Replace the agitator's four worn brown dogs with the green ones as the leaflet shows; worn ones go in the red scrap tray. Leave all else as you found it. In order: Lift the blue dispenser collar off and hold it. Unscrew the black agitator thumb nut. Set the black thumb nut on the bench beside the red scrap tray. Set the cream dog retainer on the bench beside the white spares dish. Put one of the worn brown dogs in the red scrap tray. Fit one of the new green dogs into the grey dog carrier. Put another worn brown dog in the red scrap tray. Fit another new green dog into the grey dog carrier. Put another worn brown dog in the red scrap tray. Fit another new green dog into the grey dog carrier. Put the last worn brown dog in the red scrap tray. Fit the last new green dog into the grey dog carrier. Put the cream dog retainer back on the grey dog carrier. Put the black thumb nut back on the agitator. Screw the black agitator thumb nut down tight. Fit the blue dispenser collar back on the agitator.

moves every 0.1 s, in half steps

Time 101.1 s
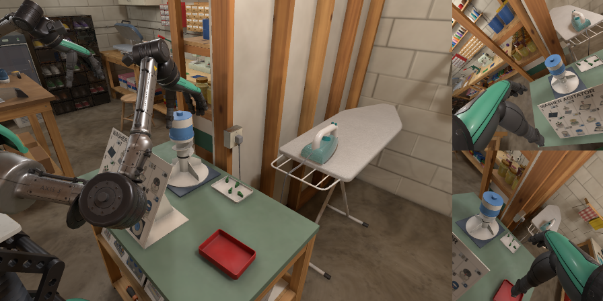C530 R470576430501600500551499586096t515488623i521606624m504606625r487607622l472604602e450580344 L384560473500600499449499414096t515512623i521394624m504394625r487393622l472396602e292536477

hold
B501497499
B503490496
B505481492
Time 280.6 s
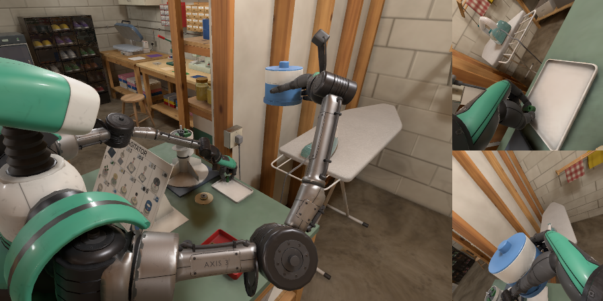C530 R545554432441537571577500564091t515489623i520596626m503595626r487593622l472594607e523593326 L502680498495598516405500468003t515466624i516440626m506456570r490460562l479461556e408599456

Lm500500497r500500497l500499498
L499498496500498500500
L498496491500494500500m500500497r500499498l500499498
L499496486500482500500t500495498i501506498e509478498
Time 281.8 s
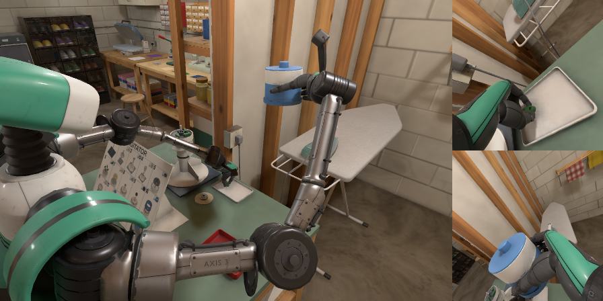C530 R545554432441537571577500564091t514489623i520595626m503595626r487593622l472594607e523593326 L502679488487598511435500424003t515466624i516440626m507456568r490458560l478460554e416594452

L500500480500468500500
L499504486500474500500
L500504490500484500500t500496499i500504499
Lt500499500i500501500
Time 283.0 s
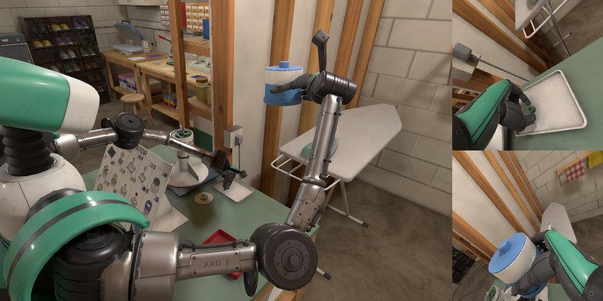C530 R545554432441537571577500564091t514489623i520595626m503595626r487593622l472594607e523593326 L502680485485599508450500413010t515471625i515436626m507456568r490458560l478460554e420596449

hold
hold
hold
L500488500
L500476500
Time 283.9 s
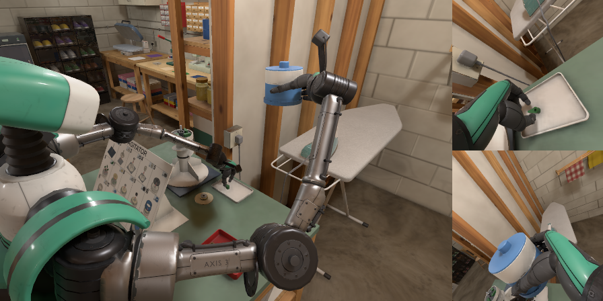C530 R545554432441537571577500564091t514489623i520595626m503595626r487593622l472594607e523593326 L502675486490599507439499420010t515471625i515435626m507457571r490460563l479461558e414592453

L495488504490530490500m500500502l500500502
L495488504490530490500m500500502r500500502
L494490505490530490500r500500502l500500501
L495490504491528492500
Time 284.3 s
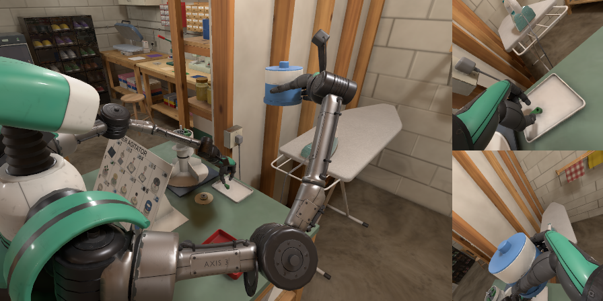C530 R545554432441537571577500564091t514489623i520595626m503595626r487593622l472594607e523593326 L501673486497600502425499434010t515471625i515435626m507457573r490460565l479461559e406591458

L497494502495516494500
Li499501500
hold
L500498500500500500500
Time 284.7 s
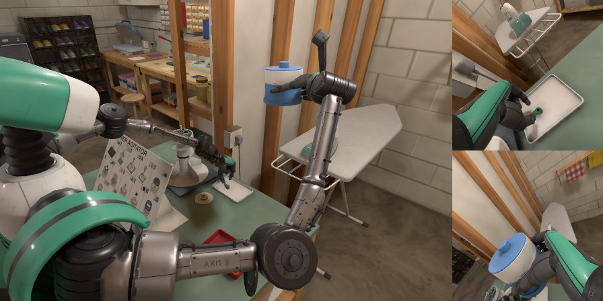C530 R545554432441537571577500564091t514489623i520595626m503595626r487593622l472594607e523593326 L501672486500600500420500440010t515471625i515436626m507457574r490460566l479461559e403592460

hold
hold
Rt502535504 L498512501t500499500
L500526500500502500500
L502528499
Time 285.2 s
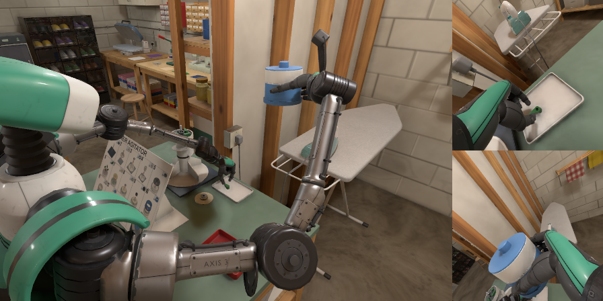C530 R544554432441537571577500564091t515489623i520596626m503595626r487593622l472594607e523593326 L501675487500600500420500440009t515470625i515436626m507457574r490460566l479461559e404593459

L500524500
L498520501
L498518501
L499510498
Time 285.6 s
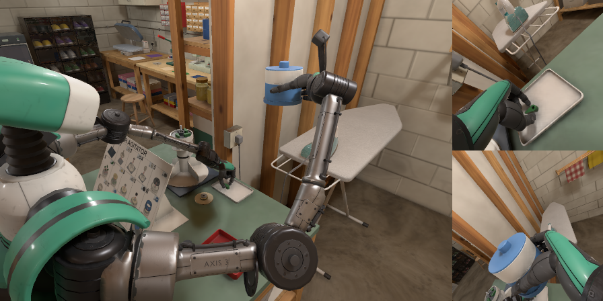C530 R545554432441537571577500564091t515489623i520596626m503595626r487593622l472594607e523593326 L501679487500600500420500441009t515470625i515436626m507457574r490460566l479461559e405596458

hold
hold
Lt500497500i501505500
Lt500495500i501507500
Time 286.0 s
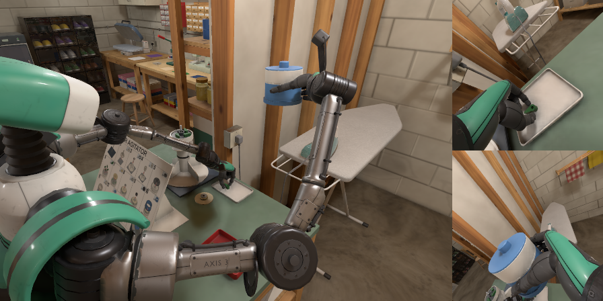C530 R545554432441537571577500564091t515489623i520596626m503595626r487593622l472594607e523593326 L501680487500600500420500441007t515469625i515437626m507457574r490460566l479461559e405596458

Lt500495500i501508500
Lt500495500i501508500
Lt500495500i501508499
Lt500497499i501506498
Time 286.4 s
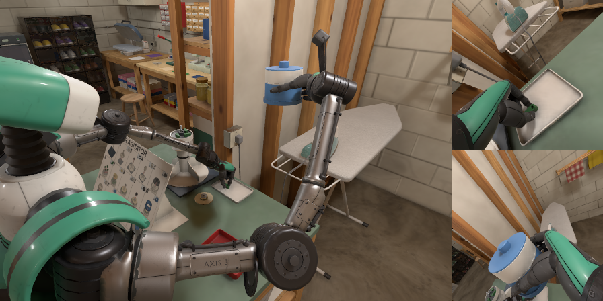C530 R545554432441537571577500564091t515489623i520596626m503595626r487593622l472594607e523593326 L501680487500600500420500441000t515465625i516443627m507457574r490460566l479461559e405596458

Lt501493497i502509496m500500499r500499498l500500499
Lt501492497m500500497r500500497l501500497
Li501507498
Lt500495499i500505499m500500497r500500497
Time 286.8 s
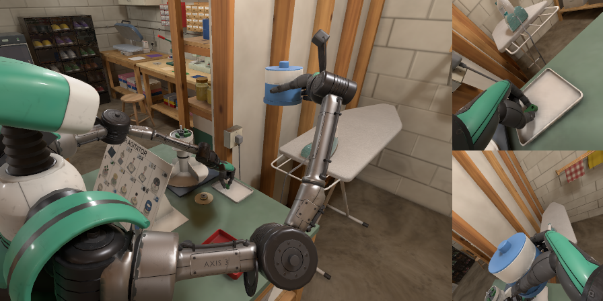C530 R545554432441537571577500564091t515489623i520595626m503595626r487593622l472594607e523593326 L501680487500600500420500441000t515465624i517444626m507457571r490460563l479461557e405596458

Lm500500497l500500498
Lt501494498i501506498r500499498
Li501505498m500499498r500499498l500499498
L500498500t501493498i501506498m500499498
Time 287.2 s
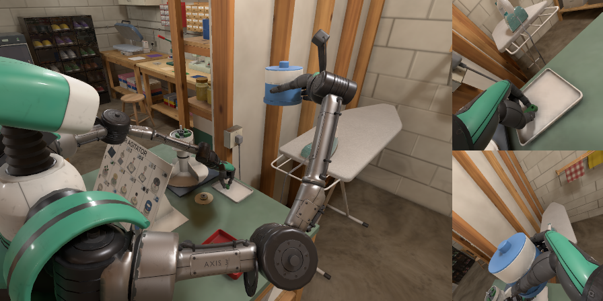C530 R545554432441537571577500564091t515489623i520595626m503595626r487593622l472594607e523593326 L501680487500600500420500441000t515465624i516444626m507456568r491459561l479460555e405596458

L500486500t501492498i501507498r499499498
L500468500t501493498i501507498m500500498l500499499
L500450500t501495499i501505498m500500499l500500499e492470509
L496440501500498500500m500500501e486464511
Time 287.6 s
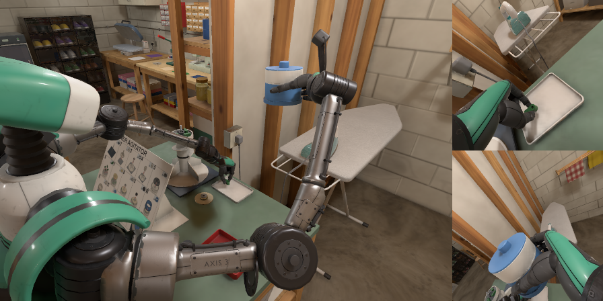C530 R545554432441537571577500564091t515489623i520595626m503595626r487593622l472594607e523593326 L501672487500600500420500440000t515465624i516443626m507456566r490459559l478459554e403593459

L486432505500490500500r500500501l500501501e480460513
L474426515498480501500e472456513
L460420520498470501500
L449416525500462500500
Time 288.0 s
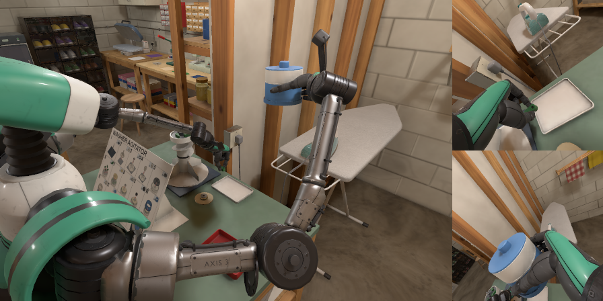C530 R545554432441537571577500564091t515489623i520595626m503595626r487593622l472594607e523593326 L494656490500600500431500427000t515465624i516443626m507456568r490459560l478460555e397583462

L444416529500458500500t501494498i501507498
Rt500535504 L444416529501458502500t501493498m500500499r500500499l501499499
L444414529500458503500i501508498e470458503
L446414528498458501500t501493498m500500498r500499498l501499498e470456500
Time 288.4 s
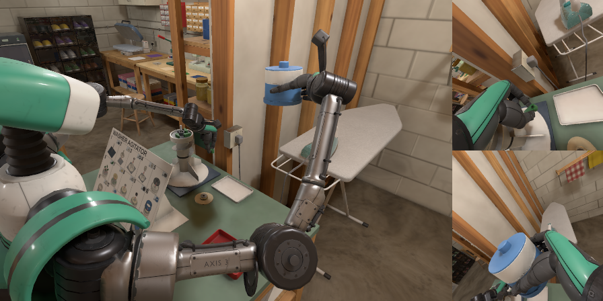C530 R545554432441537571577500564091t515489623i520595626m503595626r487593622l472594607e523593326 L484640495501600500454500411000t515464624i516443626m507456567r490459560l479459554e388575464

L444416529498458501500i501509497m500500498e476462498
L443414527500458503500r500499498l500500499e479462496
L443416527501456502500
L443418530501456502500
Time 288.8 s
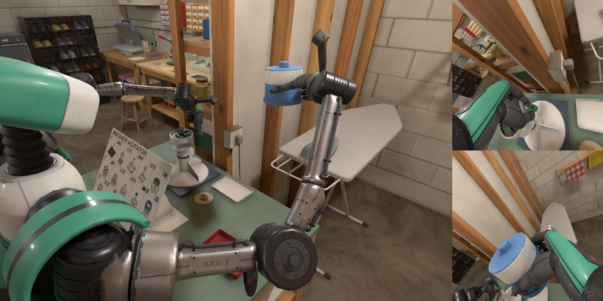C530 R544554432441537571577500564091t514489623i520595626m503595626r487593622l472594607e523593326 L470619502501600501488501401000t515465624i516444626m507456565r490458558l478459553e383567463

L433430535498456501500
L424444539498454501500
L419466543498456501500e472490499
L423486540501462502500e470496500
